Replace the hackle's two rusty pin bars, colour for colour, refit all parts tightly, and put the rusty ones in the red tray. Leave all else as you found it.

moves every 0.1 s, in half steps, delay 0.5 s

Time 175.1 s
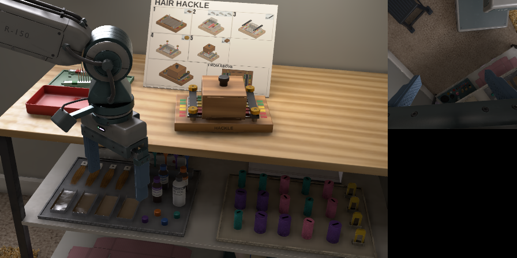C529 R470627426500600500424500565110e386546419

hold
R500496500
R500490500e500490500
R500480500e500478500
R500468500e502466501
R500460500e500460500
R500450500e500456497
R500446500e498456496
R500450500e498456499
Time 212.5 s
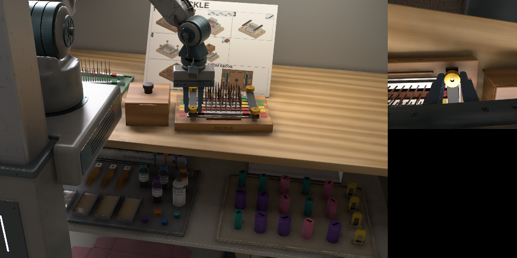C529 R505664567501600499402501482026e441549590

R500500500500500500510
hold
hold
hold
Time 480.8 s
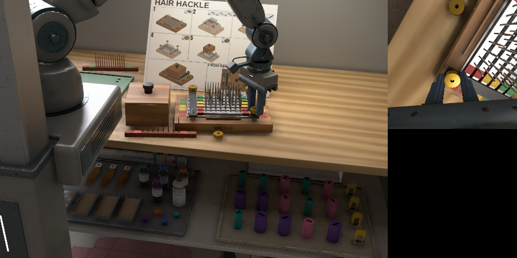C529 R549665566501600500452501588026e491540554

R496500502501624501500
R497500500501624501500
R497500500500624500500
R497500500500624500500
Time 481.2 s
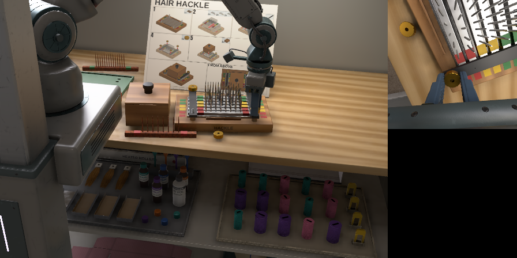C529 R549665566501600499549500587026e485544564

R499500501500624500500
R499500501500616500500
R500500500500574500500
R500500500500530500500
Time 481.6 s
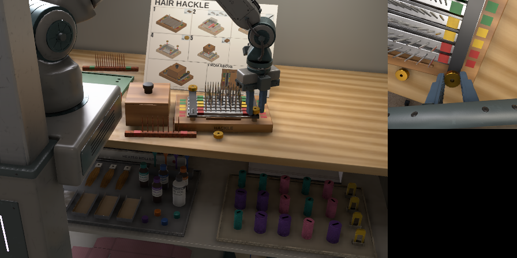C529 R549664566501600499596499527026e482548570

hold
hold
R500500500500498500510
hold
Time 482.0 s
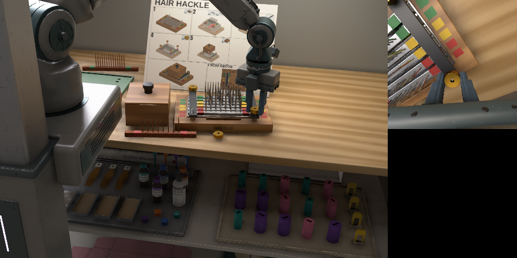C529 R548664566501600499577499437026e477554576

hold
hold
R500500500500492500500e499502501
R500500500500450500500e505494494
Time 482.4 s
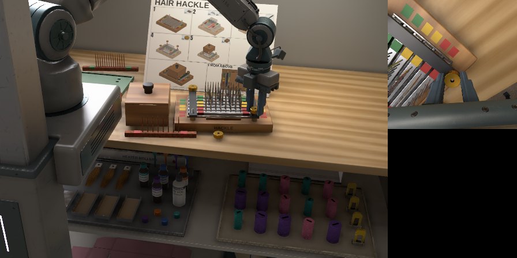C529 R548664566501600499574499432026e477554576

R499500501500406500500
R500500500500382500500
R499500499500376500500
R500500500500374500500
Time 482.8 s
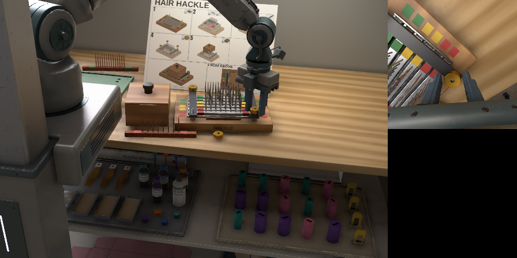C529 R548664566501600499574499433036e477554576

R500500500500376500500
R500498500500376500500
R500498500500376500500
R500498500500376500500
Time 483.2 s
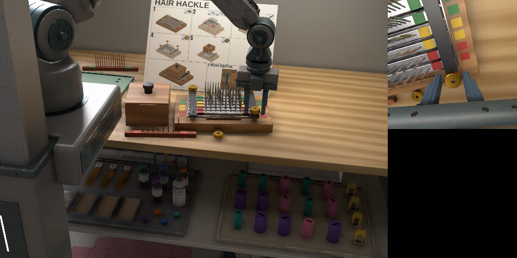C529 R548665566501600499600499494036e480551573

R500500500500376500500e519486468
R499500501500376500500
R499500501500376500500
R500500500500376500500
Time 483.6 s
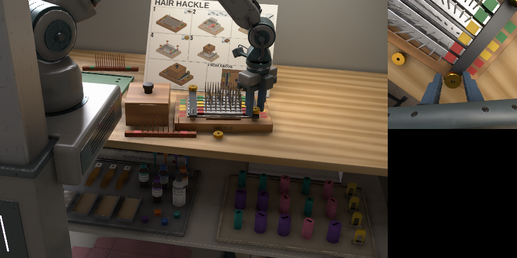C529 R548665566501600500558500582036e485544564

R501500499500376500500
R499500499500376500500
R500498500499376499500
R500500500499376499500
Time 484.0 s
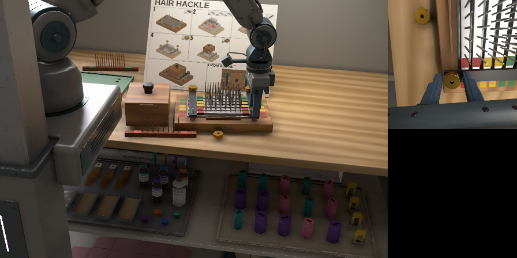C529 R548665566501600500483500599036e489542559

R500500500500376500500
R500500500500378500500
R500500500500378500500
R497500500500376500500
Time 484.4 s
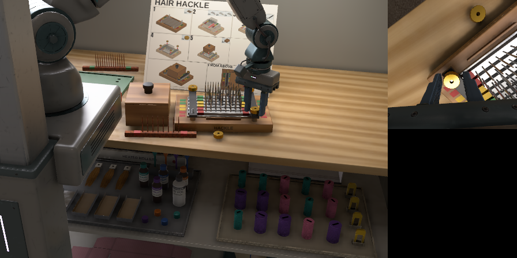C529 R548665566500600499412501548036e494539550

R499500499500376500500
R500500500500376500500
R500500500500386500500
R500500500500426500500
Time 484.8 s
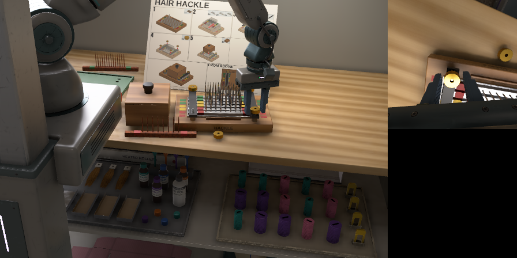C529 R548665566501600499408500461036e498538541

R500500500500472500464
hold
hold
hold
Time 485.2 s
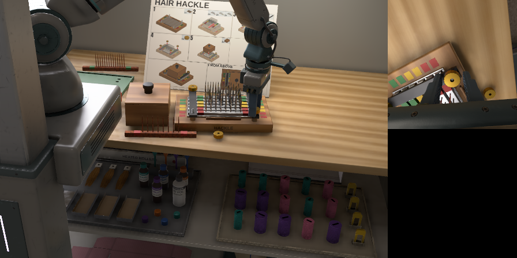C529 R548665566501600499483499402036e504540530

R500500500500508500500
R500500500500550500500
R500500500501596501500
R500500500501620501500e477492545
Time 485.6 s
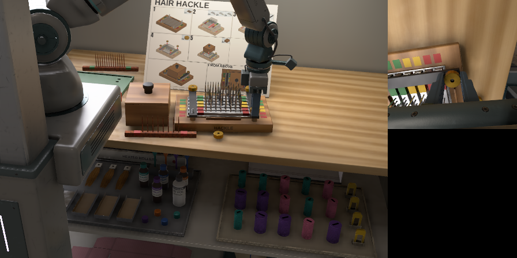C529 R548665566501600499495499400026e504540529

R500500500500624500500
R499500499500624500500
R499500499500624500500
R499500499500624500500
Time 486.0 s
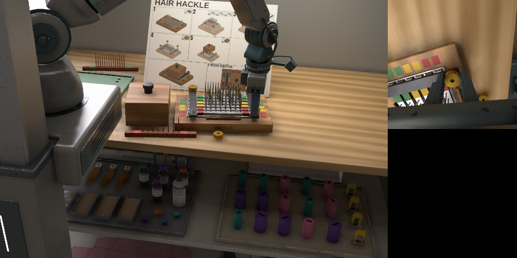C529 R548665566500600499461499408026e503539532

R499500499500624500500
R497500500499624501500
R496500499499624501500
R496500499499624501500
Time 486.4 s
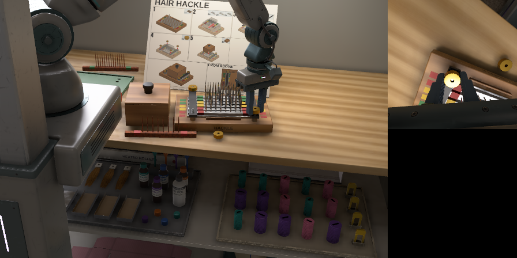C529 R548665566500600500404500473026e498538541

R496500499499622501500
R496500499500622503500
R496500499501624501500
R496500499501624501500
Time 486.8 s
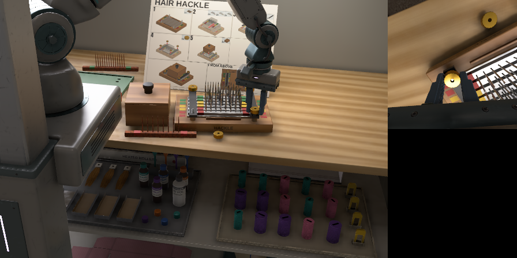C529 R549665566501600500419501559026e493539550

R496500499500624503500
R496500499500624503500
R497500500500624500500
R497500500500624500500
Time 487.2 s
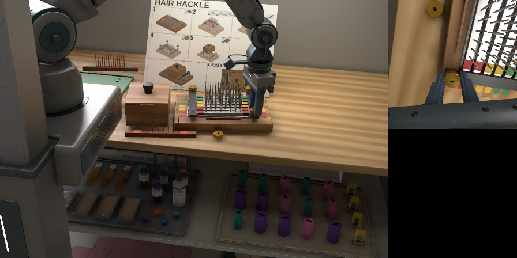C529 R549665566501600499484501599026e490541556

R497500500500624500500e476528540
R497500500500624500500
R499500501500624500500
R499500501500624500500
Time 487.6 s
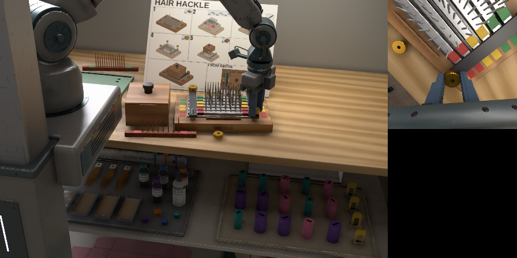C529 R549665566501600500568500574026e485545564

R499500501500616500500
R500500500500574500500
R500500500500528500500
hold
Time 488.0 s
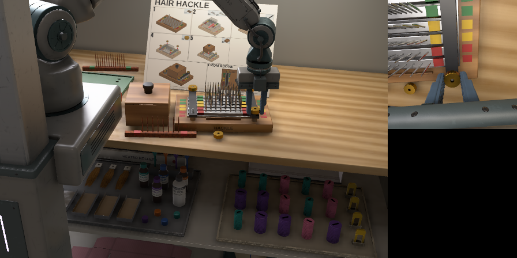C529 R549665566501600500598499482026e479551573

hold
R500500500500500500510
hold
hold
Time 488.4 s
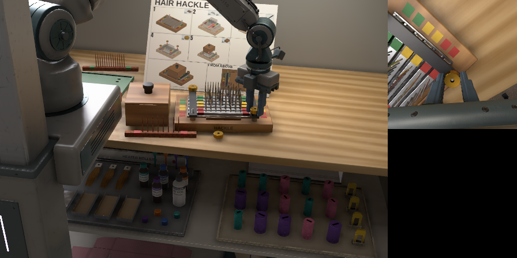C529 R548665566501600499574499433026e477554576

hold
R500500500500492500500
R500500500500450500500
R500500500500404500500e512484484
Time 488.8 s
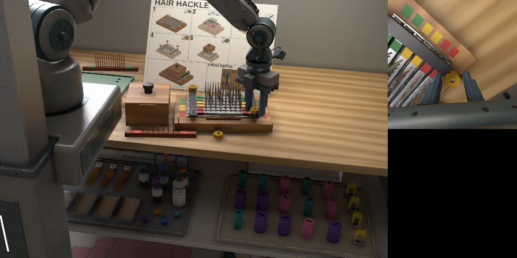C529 R549665566501600499574499432036e477554576

R500500500500380500500
R499500501500376500500
R500498500500376500500
R500498500500376500500
R500500500500376500500
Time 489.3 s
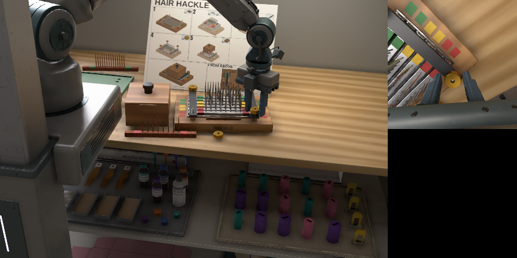C529 R548665566501600499583499444036e478553576

R500500500500376500500
R500498500500376500500
R499500499500376500500
R499500499500376500500
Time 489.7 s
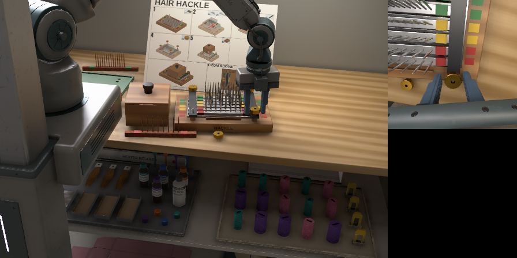C529 R548665566501600500596499528036e482548570

R500500500500376500500
R500498500500376500500
R500500500500376500500
R500500500500376500500
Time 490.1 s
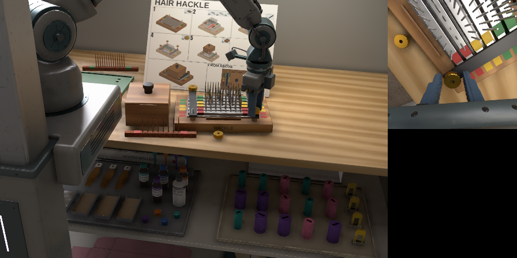C529 R548665566501600500527500596036e488542560

R500500500500376500500
R500498500500376500500e516494466
R500500500501376499500
R499500501501378499500
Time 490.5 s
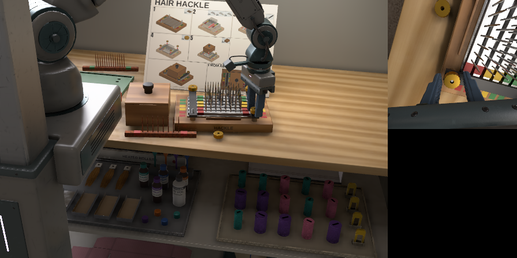C529 R548665566500600500451501587036e491540554

R499500499499378499500
R500500500499376499500
R499500501500376500500
R500500500500376500500
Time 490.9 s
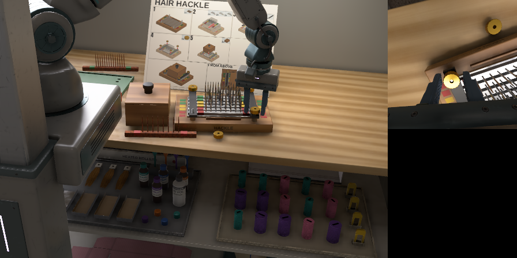C529 R548665566500600499400500504036e497539544

R500500500500384500500
R500500500500426500500
R500500500500472500464
hold
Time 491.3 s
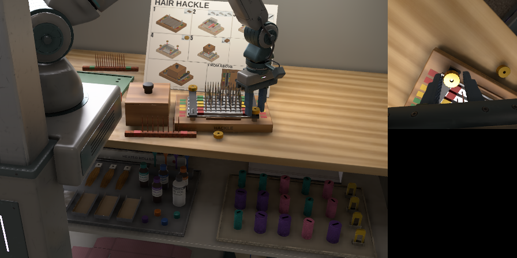C529 R548665566501600499434500425036e501539535

hold
hold
R500500500500510500500
R500500500500552500500
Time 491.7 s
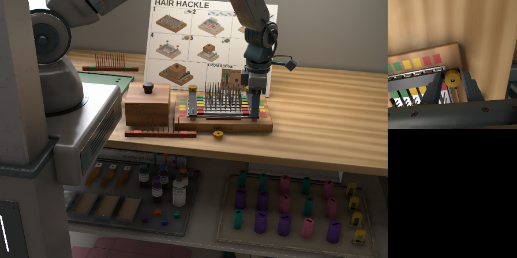C529 R548665566501600499495499400036e504540529

R500500500500596500500
R500500500500618500500
R500500500500624500500
R499500499500624500500
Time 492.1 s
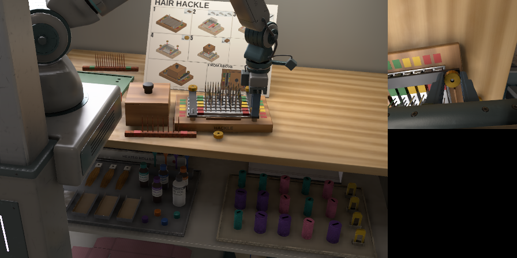C529 R548665566501600499495499400026e504540529

R499500499500624500500e476498546
R499500499500624500500
R497500500500624500500
R496500499500624500500
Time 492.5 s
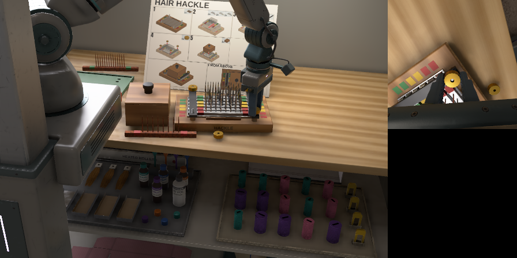C529 R548665566500600499433500425026e500539537

R496500499500624500500
R496500499500624500500
R496500499500624500500
R496500499500624503500
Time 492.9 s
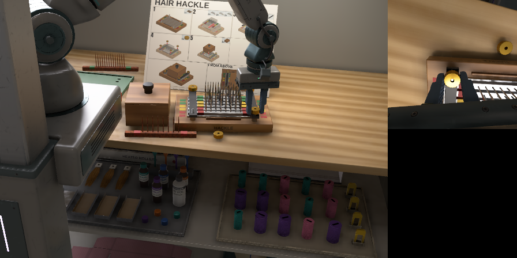C529 R548665566501600499400500495026e497539544

R496500499500624503500
R496500499501624501500
R496500499500624500500e475520545
R496500499500624500500
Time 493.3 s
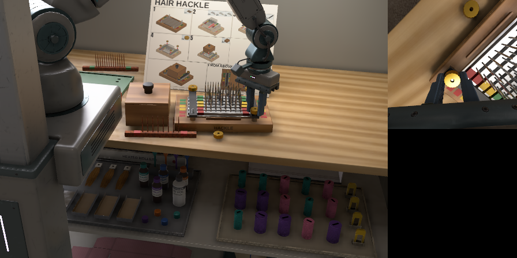C529 R549665566501600500434501575026e492540552

R496500502501624501500
R496500502501624501500
R497500500500622500500
R497500500500622500500
